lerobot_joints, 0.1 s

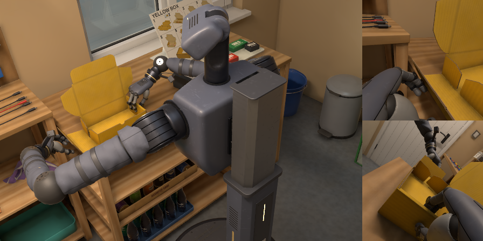R joints 56 23 -57 71 102 -64 -65, 572 -7 40, 2 31 -95, -3 95 31, 4, tips 17 41 120, 22 60 124, 6 60 123, -11 44 57, -22 42 51. L joints 42 67 -60 78 140 -36 -28, 566 334 27, 0 -70 -71, -98 12 -12, 47, tips 15 -15 125, 23 -77 126, 6 -78 126, -10 -40 66, -21 -39 60. Torso joints 601. Base. Camera -693 670 1064, 64 -46 -62, -62 -78 -6
{"right_j1.pos": 55.6, "right_j2.pos": 23.2, "right_j3.pos": -57.1, "right_j4.pos": 70.7, "right_j5.pos": 102.3, "right_j6.pos": -63.6, "right_j7.pos": -65.3, "right_grip.pos": 4, "right_thumb_x.pos": 16.6, "right_thumb_y.pos": 41.2, "right_thumb_z.pos": 120.1, "right_index_x.pos": 22.4, "right_index_y.pos": 59.9, "right_index_z.pos": 124.0, "right_middle_x.pos": 5.8, "right_middle_y.pos": 59.9, "right_middle_z.pos": 123.3, "right_ring_x.pos": -10.7, "right_ring_y.pos": 44.1, "right_ring_z.pos": 57.1, "right_little_x.pos": -22.2, "right_little_y.pos": 42.1, "right_little_z.pos": 51.2, "left_j1.pos": 42.1, "left_j2.pos": 66.7, "left_j3.pos": -60.3, "left_j4.pos": 78.2, "left_j5.pos": 140.1, "left_j6.pos": -36.3, "left_j7.pos": -27.6, "left_grip.pos": 49, "left_thumb_x.pos": 15.1, "left_thumb_y.pos": -15.5, "left_thumb_z.pos": 124.5, "left_index_x.pos": 23.2, "left_index_y.pos": -77.0, "left_index_z.pos": 125.5, "left_middle_x.pos": 6.3, "left_middle_y.pos": -77.8, "left_middle_z.pos": 125.5, "left_ring_x.pos": -9.7, "left_ring_y.pos": -39.8, "left_ring_z.pos": 65.8, "left_little_x.pos": -21.0, "left_little_y.pos": -39.3, "left_little_z.pos": 59.7, "t1.pos": 600.6, "forward.pos": 0.0, "left.pos": 0.0, "turn_left.pos": 0.0}

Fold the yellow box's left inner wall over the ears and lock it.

{"right_j1.pos": 54.9, "right_j2.pos": 22.0, "right_j3.pos": -57.6, "right_j4.pos": 68.0, "right_j5.pos": 102.4, "right_j6.pos": -63.9, "right_j7.pos": -66.2, "right_grip.pos": 0, "right_thumb_x.pos": 18.4, "right_thumb_y.pos": 58.8, "right_thumb_z.pos": 112.5, "right_index_x.pos": 21.0, "right_index_y.pos": 48.9, "right_index_z.pos": 119.5, "right_middle_x.pos": 5.8, "right_middle_y.pos": 51.0, "right_middle_z.pos": 119.1, "right_ring_x.pos": -10.7, "right_ring_y.pos": 43.5, "right_ring_z.pos": 55.6, "right_little_x.pos": -21.6, "right_little_y.pos": 41.8, "right_little_z.pos": 51.9, "left_j1.pos": 40.4, "left_j2.pos": 64.3, "left_j3.pos": -55.5, "left_j4.pos": 74.8, "left_j5.pos": 142.9, "left_j6.pos": -42.7, "left_j7.pos": -38.5, "left_grip.pos": 37, "left_thumb_x.pos": 15.7, "left_thumb_y.pos": -21.4, "left_thumb_z.pos": 123.5, "left_index_x.pos": 23.8, "left_index_y.pos": -74.0, "left_index_z.pos": 124.9, "left_middle_x.pos": 6.3, "left_middle_y.pos": -74.9, "left_middle_z.pos": 124.1, "left_ring_x.pos": -9.7, "left_ring_y.pos": -40.3, "left_ring_z.pos": 64.8, "left_little_x.pos": -20.9, "left_little_y.pos": -39.3, "left_little_z.pos": 58.6, "t1.pos": 599.9, "forward.pos": 0.0, "left.pos": 0.0, "turn_left.pos": 0.0}
